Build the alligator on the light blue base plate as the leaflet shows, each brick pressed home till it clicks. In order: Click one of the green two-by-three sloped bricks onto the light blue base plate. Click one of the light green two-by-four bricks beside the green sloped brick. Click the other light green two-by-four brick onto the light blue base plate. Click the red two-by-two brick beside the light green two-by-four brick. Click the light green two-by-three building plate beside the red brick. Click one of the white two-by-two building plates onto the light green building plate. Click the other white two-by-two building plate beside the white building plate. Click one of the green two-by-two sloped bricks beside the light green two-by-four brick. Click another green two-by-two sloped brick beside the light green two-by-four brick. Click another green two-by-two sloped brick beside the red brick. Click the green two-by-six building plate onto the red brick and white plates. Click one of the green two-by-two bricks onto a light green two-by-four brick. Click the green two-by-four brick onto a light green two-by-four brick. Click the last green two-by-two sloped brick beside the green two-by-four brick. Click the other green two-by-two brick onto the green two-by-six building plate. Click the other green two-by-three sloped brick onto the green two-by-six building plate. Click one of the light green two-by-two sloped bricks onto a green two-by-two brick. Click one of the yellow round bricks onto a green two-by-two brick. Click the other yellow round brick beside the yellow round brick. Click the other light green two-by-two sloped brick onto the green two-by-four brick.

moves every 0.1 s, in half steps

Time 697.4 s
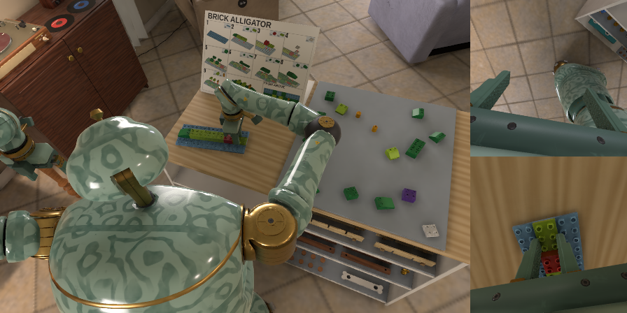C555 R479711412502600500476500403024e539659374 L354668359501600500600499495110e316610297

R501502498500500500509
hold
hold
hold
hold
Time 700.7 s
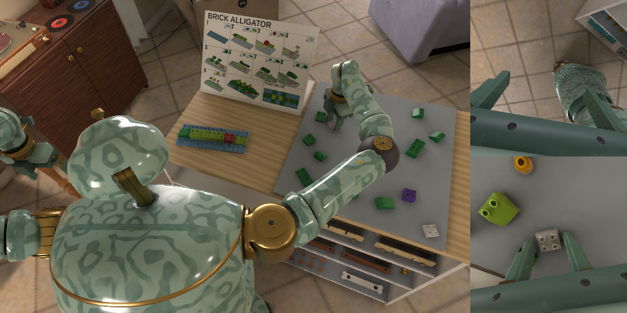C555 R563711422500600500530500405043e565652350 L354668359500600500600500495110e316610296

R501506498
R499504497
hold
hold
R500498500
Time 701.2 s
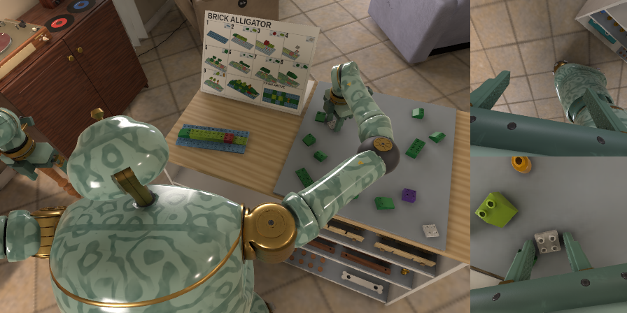C555 R563712422500600500530500405043e565653350 L354668359500600500600500495110e316610296

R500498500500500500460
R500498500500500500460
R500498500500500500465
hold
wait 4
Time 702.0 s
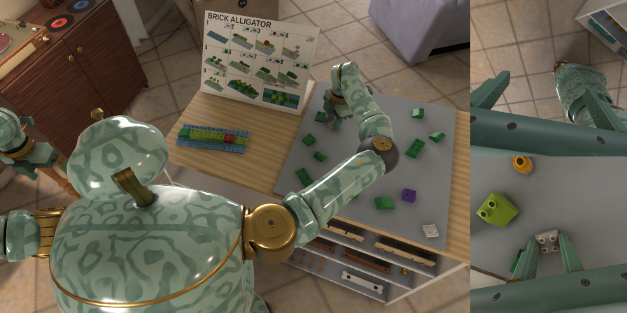C555 R563712422500600500530500405030e565653350 L354668359500600500600500495110e316610296

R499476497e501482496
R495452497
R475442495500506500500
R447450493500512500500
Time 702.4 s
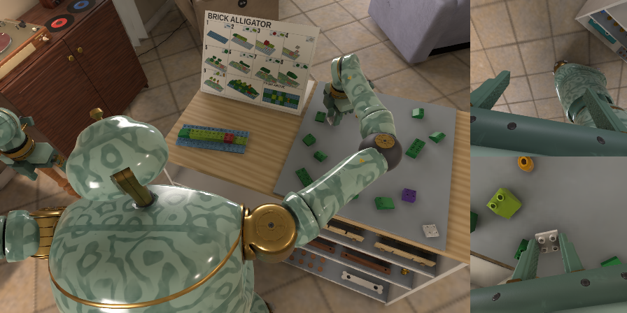C555 R561704421500600500528500404031e565648349 L354668359500600500600500495110e316609297

R420464489500516500500
R403480486500518500500
R395492486500520500500
R393498487499520502500
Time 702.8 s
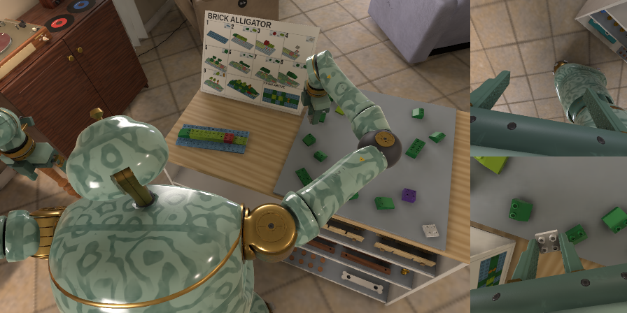C555 R541699419501600501515501401031e564647351 L354668359500600500600500495110e316609297

R394500485499520502500
R392500484499520502500
R392500484501520503500
R393500487501520503500
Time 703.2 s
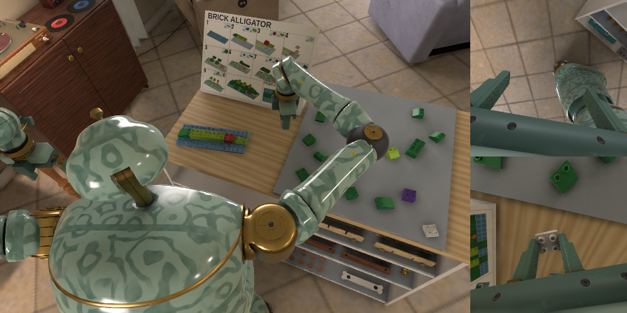C555 R518699416501600501500501400030e559649357 L354668359500600500600500495110e316609297

R395500486499520502500
R394502485499520502500
R398506486500518500500
R407512487500516500500
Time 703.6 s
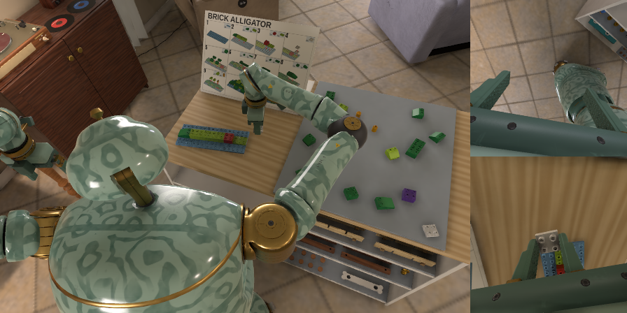C555 R495700413501600500485501401030e549651367 L354668359500600500600500495110e316609297

R426520491501514503500
R450530492501510503500
R473532496500506500500
R491528499500502500500
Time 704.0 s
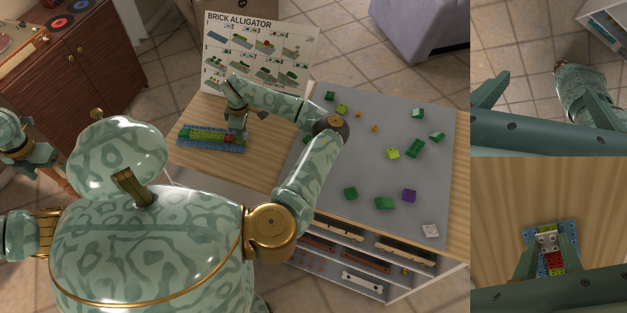C555 R483706412501600500477500403030e542655372 L354668359500600500600500495110e316609297

R500516500
R501506498
hold
hold
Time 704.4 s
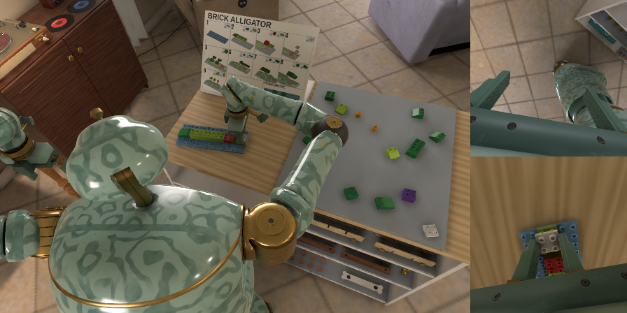C555 R483708412501600500477501403030e543657371 L354668359501600500600499495110e316609297

R501504498
R501510498
R501510498
R501506498
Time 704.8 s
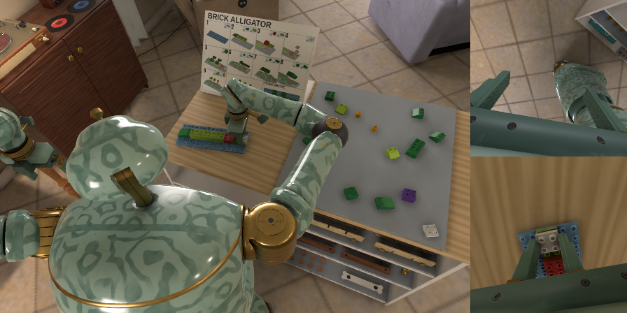C555 R483710411501600500477501403030e543658371 L354668359501600500600499495110e316609297

R498504499
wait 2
R500502500
hold
R500506500
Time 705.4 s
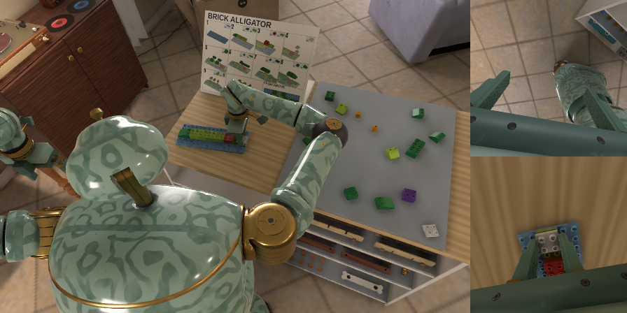C555 R483710411501600500477501403030e543658371 L354668359501600500600499495110e316609297

R500514500
R500520500
hold
hold
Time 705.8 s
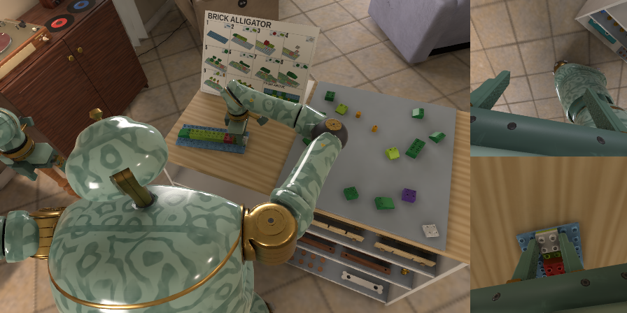C555 R483711411501600501477501403030e542659371 L354668359501600500600499495110e316609297

R500518500
R500520500
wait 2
R500512500
R501504498500500500510
R501504498500500500509
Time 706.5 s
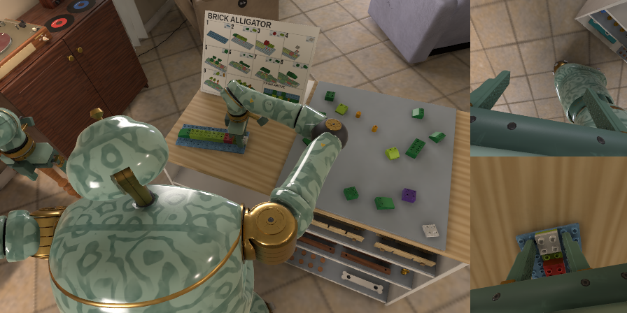C555 R483712411501600500477501403040e543659371 L354668359501600500600499495110e316609297

R500498500
hold
hold
hold
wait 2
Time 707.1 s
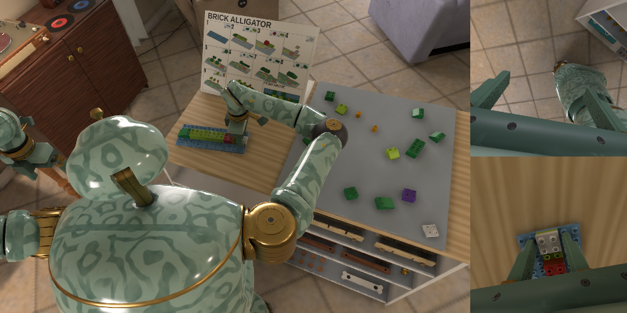C555 R483711411501600501477501403039e543659371 L354668359500600500600500495110e316609296

R501476498
R507454493
R534452475500498500500
R565464455500496500500
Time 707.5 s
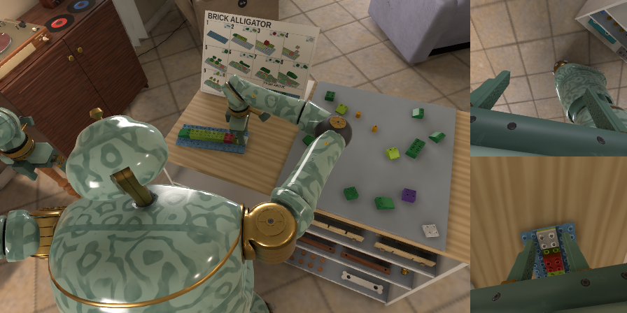C555 R486704409501600501477501403039e546655369 L354668359501600500600499495110e316609297

R583478443500496500500
R589488438500494500500
R593496435498494499500
R594500434498494499505
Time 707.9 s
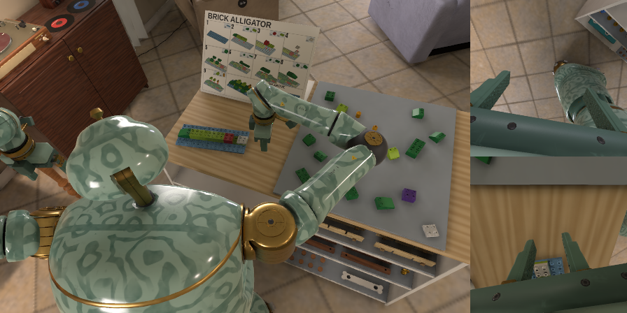C555 R505701396500600501481501402039e563653353 L354668359501600500600499495110e316609297

R593502435498494499500
R593500435498494499500
R594500434498494499500
R594500434498494499500
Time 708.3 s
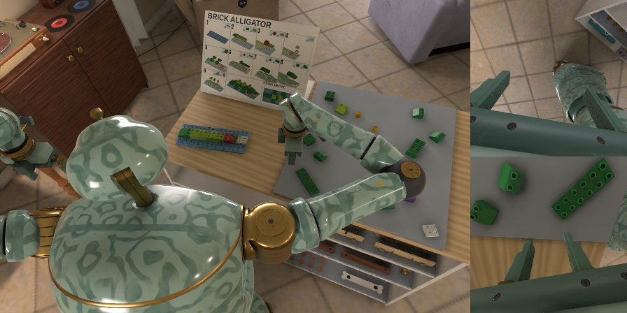C555 R525701382500600501486501401044e575652330 L354668359501600500600499495110e316609297

R596500435498496499500
R596500435498496499500
R594500434498494499500
R594500434498494499500e499498388
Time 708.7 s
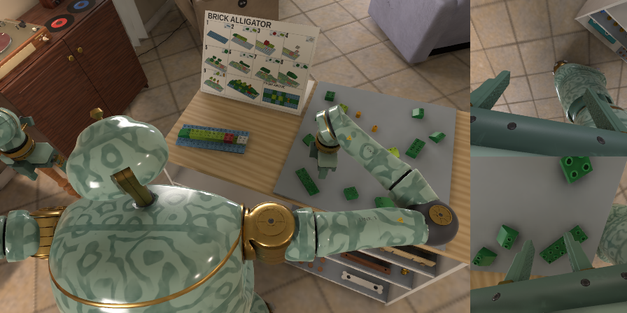C555 R545701368500600501490501401044e579650304 L354668359501600500600499495110e316609297

R594500434498494499500
R593500435498494499500
R594500434499496497500
R594500434499496497500e475494420
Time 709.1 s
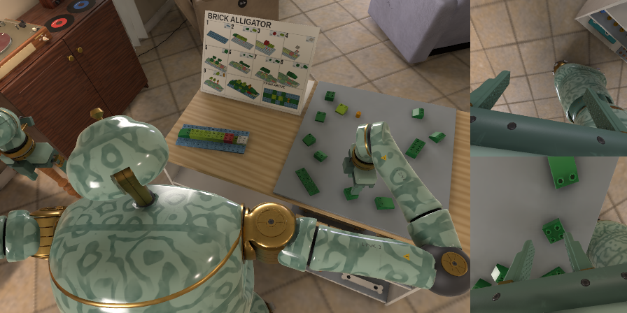C555 R565701354500600501494501400044e575649283 L354668359501600500600499495110e316609297

R593500435498494499500e475492434
R592500437498494499500e477492445
R595500436499494497500
R594500434501494498500
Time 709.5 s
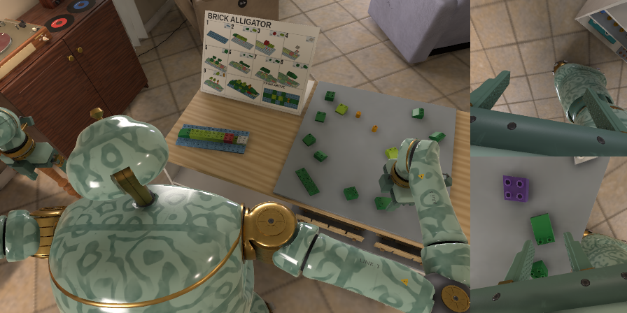C555 R585701341500600500498500400044e570648270 L354668359501600500600499495110e316609297

R590500436500496500500
R587502441498496499500e490492483
R574504452499496497500e494498491
R560506459499496497500e496498495
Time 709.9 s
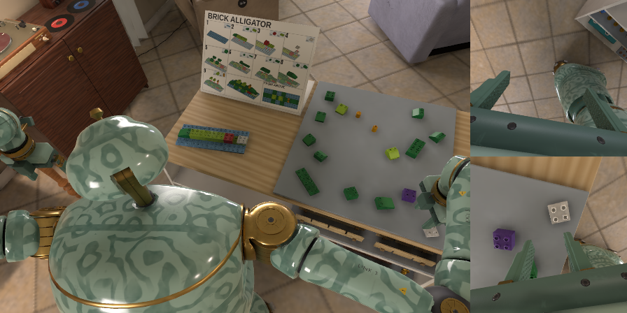C555 R603702328499600501502501400044e568646265 L354668359501600500600499495110e316609297

R542512471
R526516484
R513510492
hold
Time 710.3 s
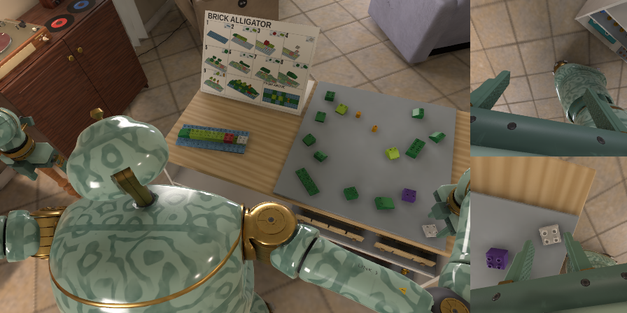C555 R610704324500600500503500400044e567646265 L354668359500600500600500495110e316609296

hold
hold
R497508498
R493516495
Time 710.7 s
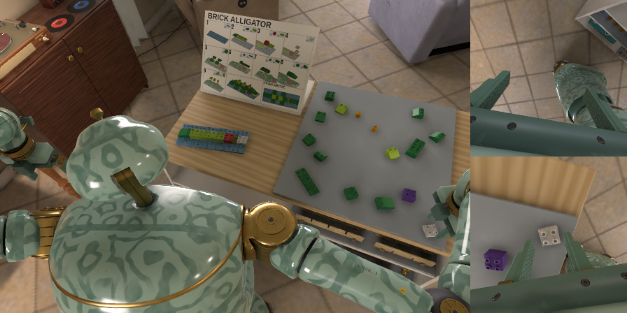C555 R609706323500600500503500400044e567646265 L354668359500600500600500495110e316609297

R495522497
R498526499
R500522500
R500516500
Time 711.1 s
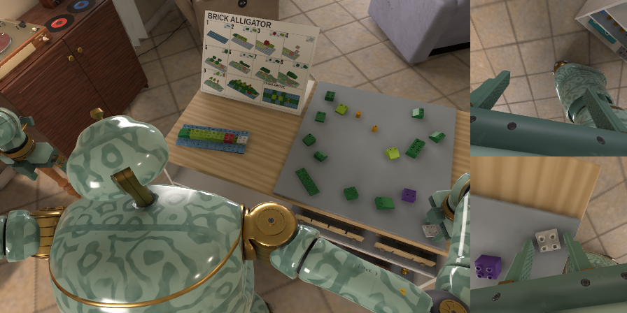C555 R609711323500600500503500400044e567648264 L354668359500600500600500495110e316609297

R500508500
hold
R500500500
R500500500500500500460
R500500500500500500460
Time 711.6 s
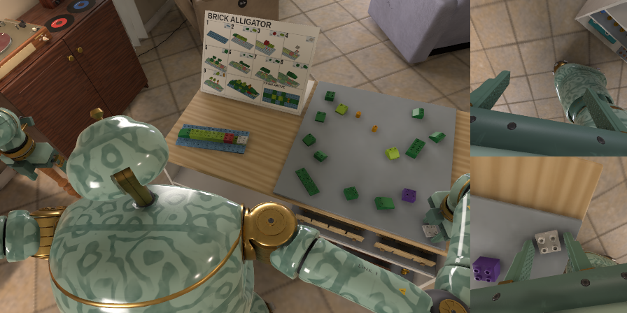C555 R609712323500600500503500400033e567648265 L354668359500600500600500495110e316609297

R500498500500500500467
hold
hold
hold
R498478499
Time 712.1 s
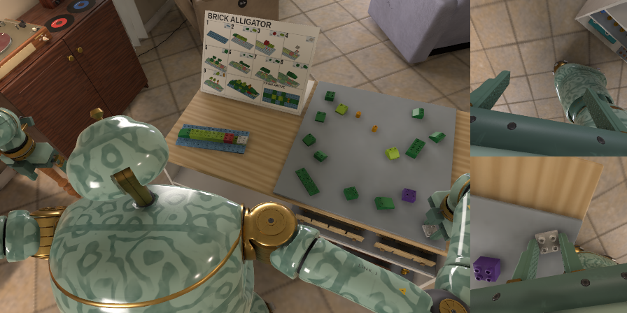C555 R609711323500600500503500400030e567648265 L354668359500600500600500495110e316609297

R492458504e496490495
R470448518500502500500e498490499
R447450534500504500500e501490503
R428464548499506502500e506494512
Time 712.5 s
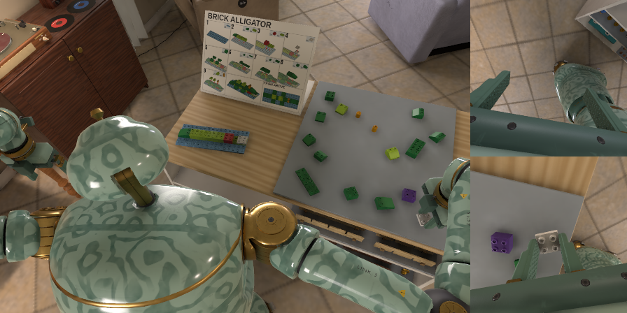C555 R601700329501600500501500400030e567646264 L354668359500600500600500495110e316609297

R418480555501506503500e510502517
R415492560502504501500e515508525
R412498561500504500500e519512532
R411500562499506502500e523514540
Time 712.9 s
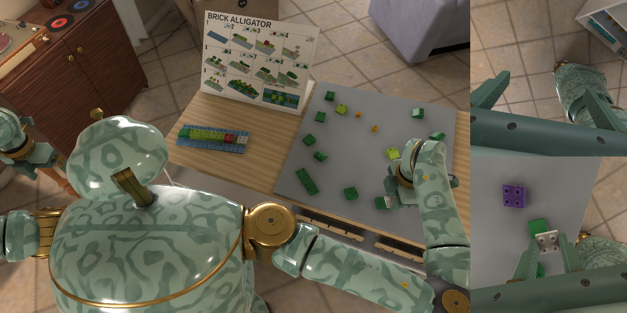C555 R582699342501600500497500400030e570647269 L354668359500600500600500495110e316609297

R411500562501506503500
R411500562502504501500
R412500561502504501500
R412500561501506503500
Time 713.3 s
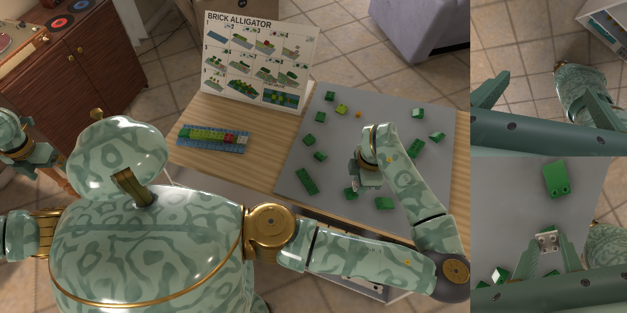C555 R563699355501600500493500400030e575649282 L354668359500600500600500495110e316609297

R411500562501506503500
R411500562502504501500
R409498561502504501500
R412498561502504501500
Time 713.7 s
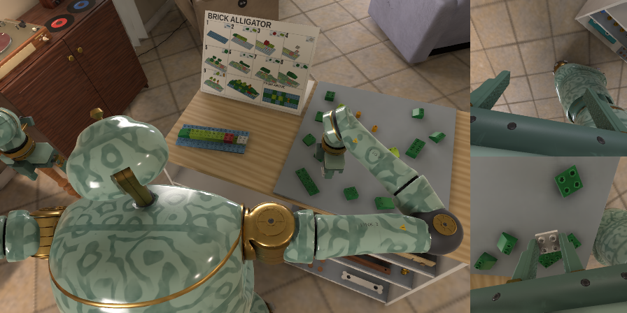C555 R544699369501600500489500401030e579650303 L354668359500600500600500495110e316609297

R412500561502506501500
R411500562501506503500e485502614
R412498561499504502500
R412498561500504500500
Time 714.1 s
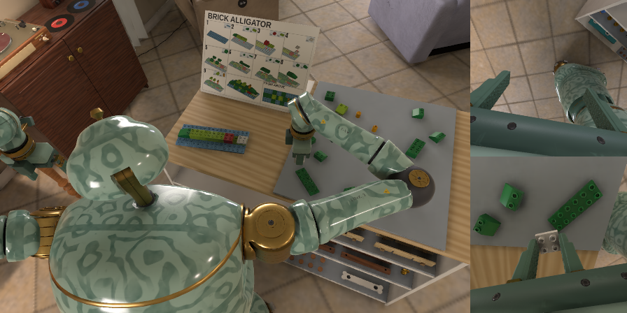C555 R525699382501600500485500401030e576651328 L354668359500600500600500495110e316609297

R410500560502506501500
R412498561
R413498559502504501500
R412500561502506501500
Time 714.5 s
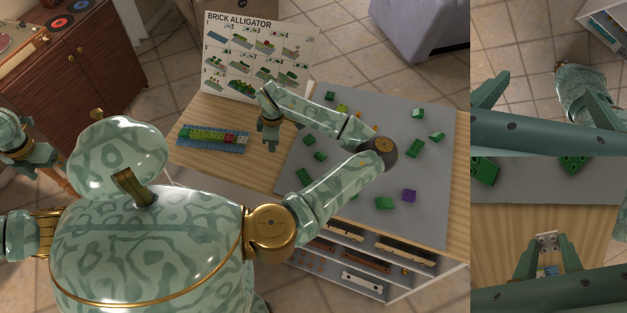C555 R506699395501600500481500402030e565652351 L354668359500600500600500495110e316609296

R412500561502506501500
R416502559502504501500
R424508554502504501500
R438516545502504501500
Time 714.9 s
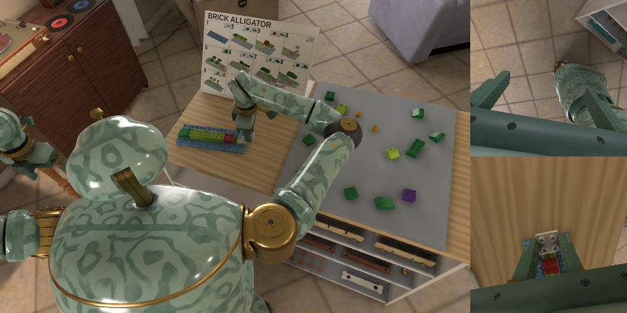C555 R488700408501600500478500403030e549653367 L354668359500600500600500495110e316609297

R452524535
R471528521
R489526509
R499516502
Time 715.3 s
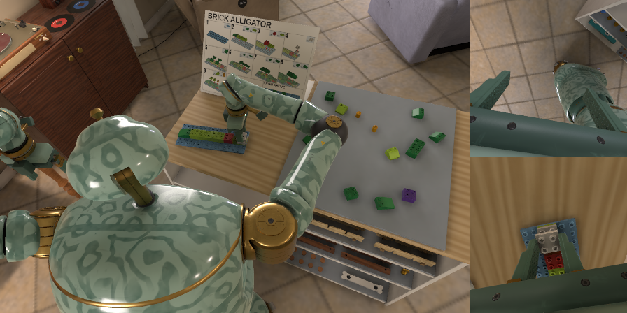C555 R483706411501600500477501403030e542656372 L354668359500600500600500495110e316609297

R502506501500502500500
hold
hold
R501506498
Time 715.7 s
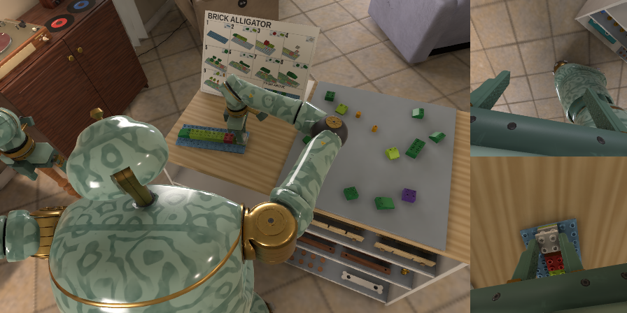C555 R483706412501600500476501403030e542657372 L354668359501600500600499495110e316609296

R501512498
R501510498
R501506498
R500502500
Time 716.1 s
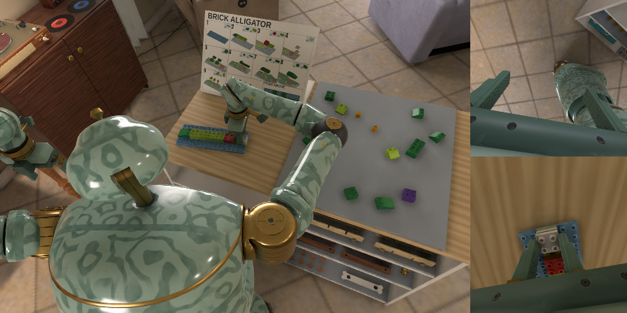C555 R483708412501600500477501403030e542658372 L354668359501600500600499495110e316609297

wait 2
R500502500
R500504500
R500506500
R500512500
R500520500
hold
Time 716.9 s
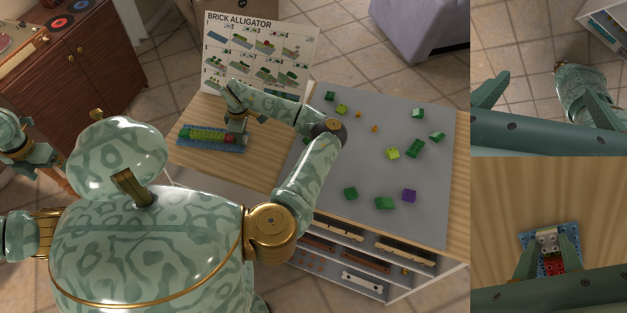C555 R483709412501600501477501403030e542659371 L354668359501600500600499495110e316609297

hold
hold
R501508498
R501504498500500500510
R500502500500500500509
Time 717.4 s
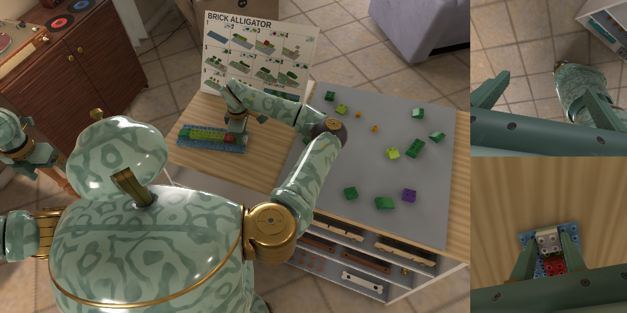C555 R483710412501600500477501403040e542659372 L354668359501600500600499495110e316609297

R500498500
hold
hold
hold
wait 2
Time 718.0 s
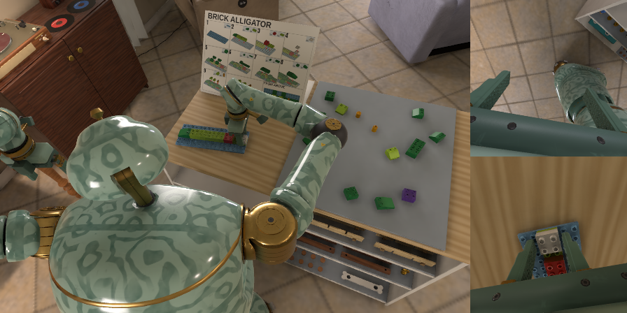C555 R483710412501600501477501403039e542659371 L354668359500600500600500495110e316609296

R504478498500498500500
R512460494500494500500
R537460484500482500500
R565470477500470500500
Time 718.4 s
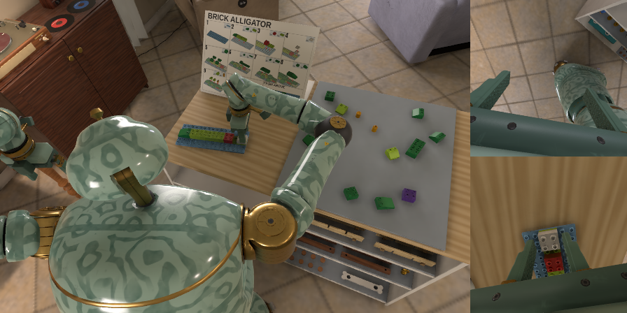C555 R487703410501600501483501401039e546655369 L354668359501600500600499495110e316609296

R580482472500466500500
R584490470500466500500
R584496470498464499500
R584498470498464499505
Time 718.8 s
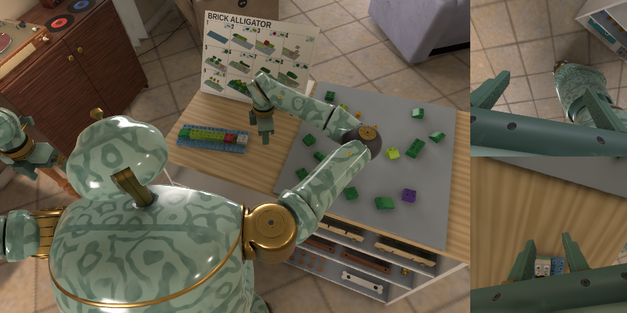C555 R505701404500600501510501400039e559652357 L354668359501600500600499495110e316609296

R585500469500464500500
R585500469500464500500
R584500470499464497500
R585498471499464497500
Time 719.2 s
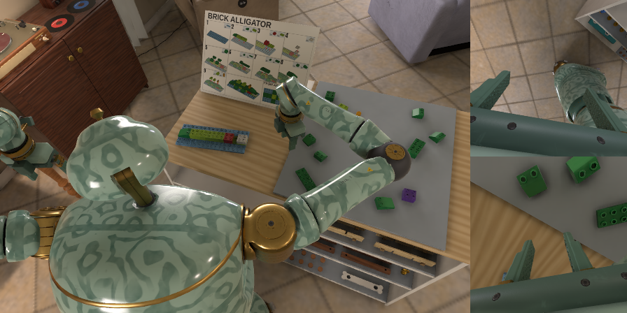C555 R523701397500600501536501407044e570650342 L354668359501600500600499495110e316609296

R584500470498466499500
R582502469498466499500
R574504473500468500500
R561506479500474500500
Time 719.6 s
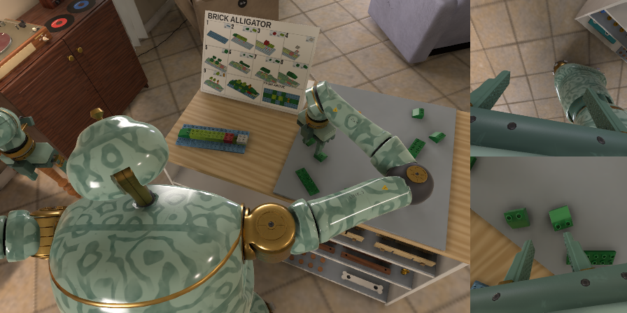C555 R541702391499600500559501419044e576650328 L354668359501600500600499495110e316609297

R542510485499484497500
R524514490499492497500
R511510495
R503502499500498500500
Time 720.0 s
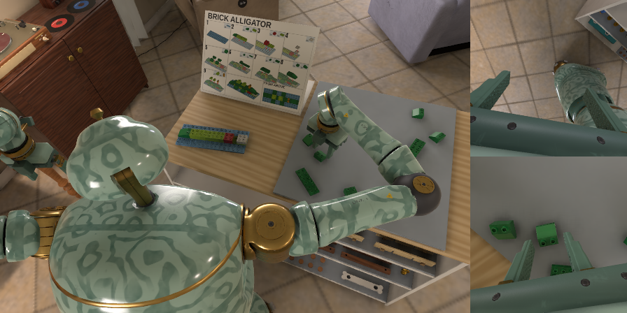C555 R547704389500600500565500424044e577651323 L354668359501600500600499495110e316609297

hold
hold
R499518502500502500500
R498534503
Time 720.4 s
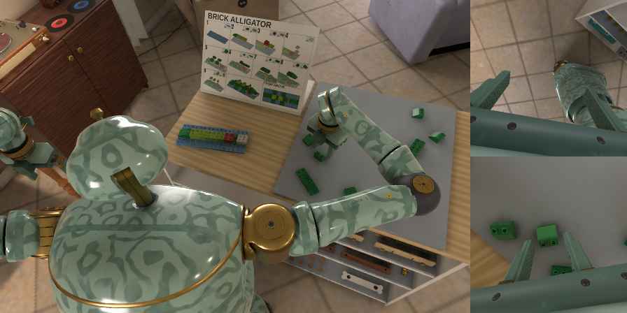C555 R547705389500600500565500424044e577651324 L354668359500600500600500495110e316609297

R496532502500502500500
R497518501
R501508498
R501502498
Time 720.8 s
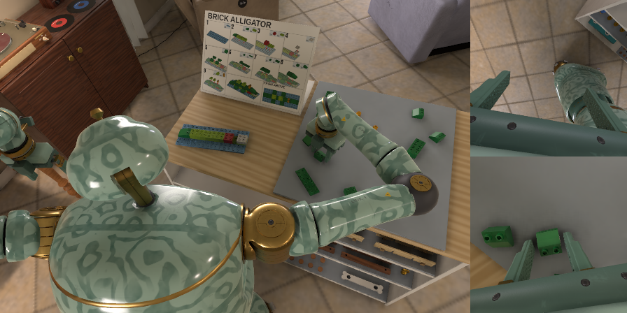C555 R547710390500600500565500424044e577652324 L354668359501600500600499495110e316609296

hold
R498498499500500500460
R500498500500500500460
R500500500500500500470
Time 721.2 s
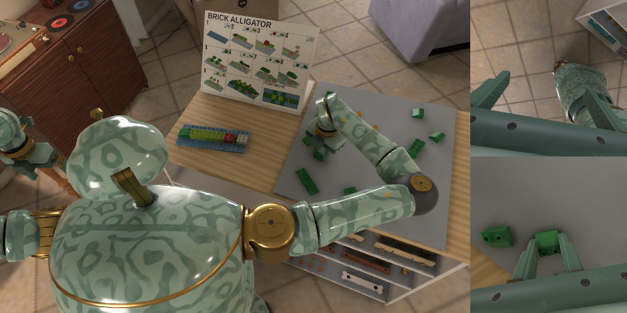C555 R547710389500600500565500424030e577652324 L354668359500600500600500495110e316609297

hold
hold
hold
R497478501
R489456502500498500500
